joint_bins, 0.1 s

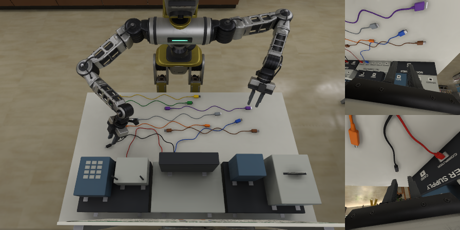R joints 70 51 -80 100 42 -92 102, 523 -337 886, 36 -45 -81, 80 60 3, 28. L joints 89 109 -90 133 87 -53 5, 358 368 979, 56 -20 -80, 35 94 0, 28. Torso joints 394. Base. Camera 861 -16 1864, -44 -2 -90, -2 100 -1

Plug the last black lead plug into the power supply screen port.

124 126 128 121 126 130 132 65 128 128 128 128 128 128 128 65 128 128 128 128
